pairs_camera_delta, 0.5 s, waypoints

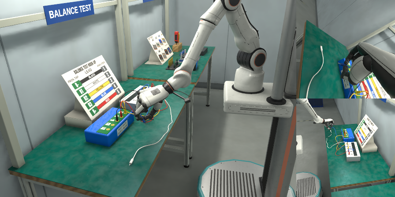R -32 106 1262, -39 77 50, -81 -2 -59, 0, tips 24 53 154, 27 78 156, 9 64 89, -14 61 79, -31 59 72. Base. Camera 756, -5 -91 -42

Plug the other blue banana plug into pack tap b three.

position x=-47 y=-47 z=+5 rotation rx=+20.7 ry=-14.7 rz=+8.7 grip=+1 thumb thumb_x=+2 thumb_y=+13 thumb_z=-6 index index_x=+2 index_y=-14 index_z=-8 middle middle_x=+0 middle_y=-1 middle_z=+0 ring ring_x=+0 ring_y=+0 ring_z=+0 little little_x=+1 little_y=-1 little_z=+1 | base forward=+0 left=+0 turn_left=+0.0
